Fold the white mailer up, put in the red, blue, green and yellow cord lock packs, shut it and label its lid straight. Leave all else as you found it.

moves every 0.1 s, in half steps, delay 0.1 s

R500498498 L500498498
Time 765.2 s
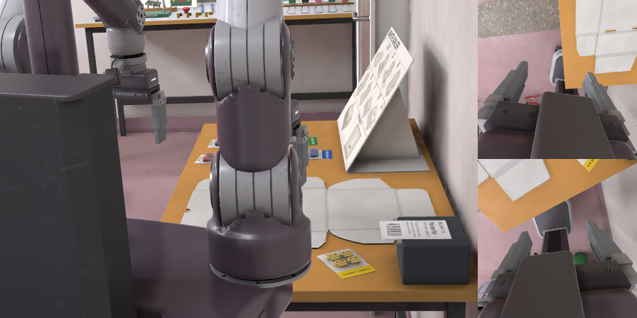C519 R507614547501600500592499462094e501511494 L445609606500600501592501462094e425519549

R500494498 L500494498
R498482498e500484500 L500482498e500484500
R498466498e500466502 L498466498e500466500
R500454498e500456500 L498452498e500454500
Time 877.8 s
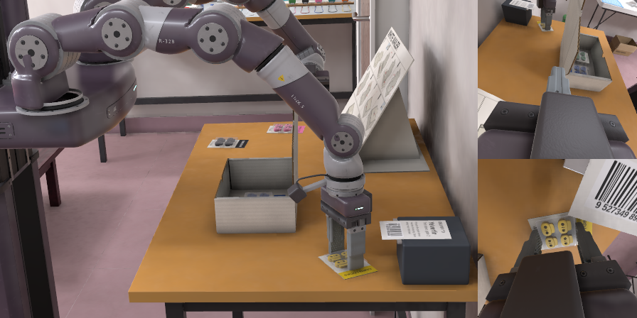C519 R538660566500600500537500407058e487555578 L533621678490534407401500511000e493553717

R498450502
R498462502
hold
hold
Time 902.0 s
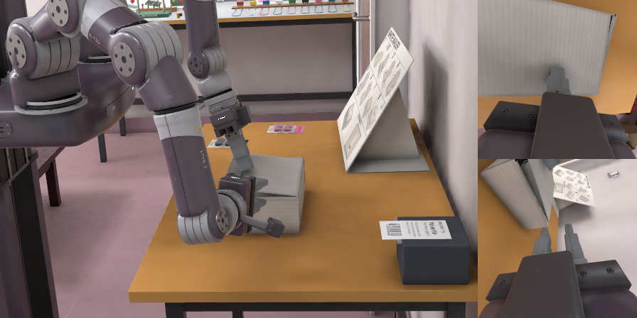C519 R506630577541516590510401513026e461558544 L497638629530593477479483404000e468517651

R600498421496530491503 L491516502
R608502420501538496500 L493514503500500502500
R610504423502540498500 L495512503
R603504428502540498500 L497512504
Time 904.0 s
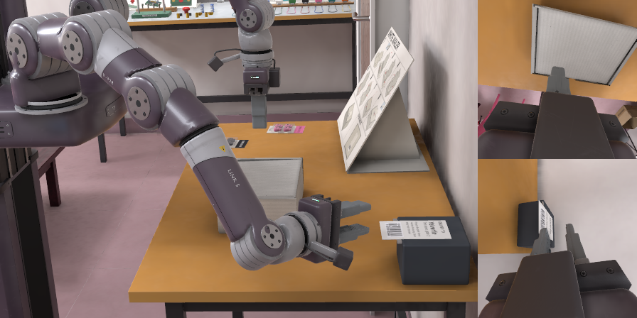C519 R543632548575514565510401509029e465574543 L505619646500600500486500401000e469505665

hold
hold
R497496504
hold
hold
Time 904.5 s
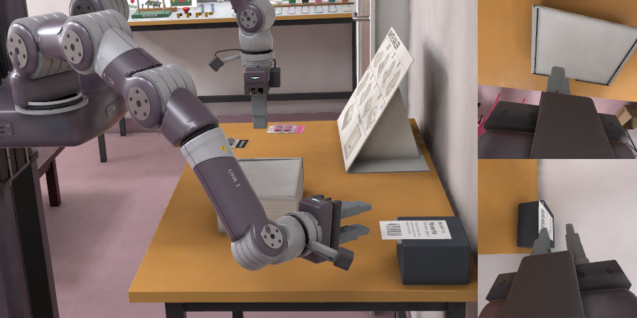C519 R543632549575514565510401509029e465574543 L505619646500600500486500401000e469505664

R497498504
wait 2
R510526522
R523552541
R532554547
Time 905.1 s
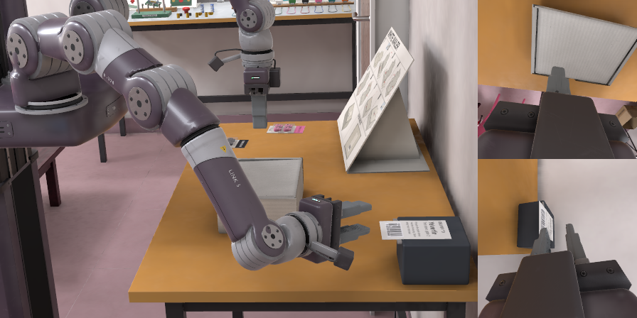C519 R544634550575514565510401509029e465576544 L505619646500600500486500401000e469505664

R531538542
R525520531
R518506522
R515500517
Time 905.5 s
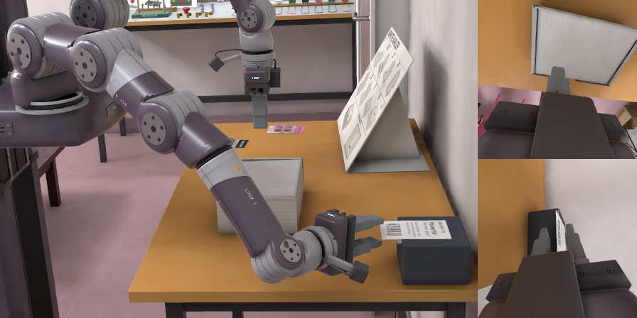C519 R550643558575514565510401509029e468586550 L505619646500600500486500401000e469505664

R513496517
R508498512
hold
hold
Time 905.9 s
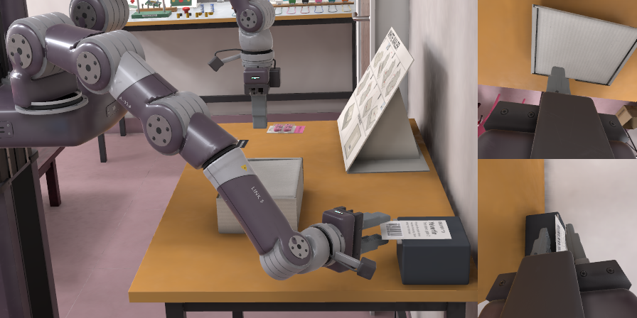C519 R553643561575514565510401509029e469588553 L505619646500600500486500401000e469505664

R498496502500500500471
hold
hold
hold
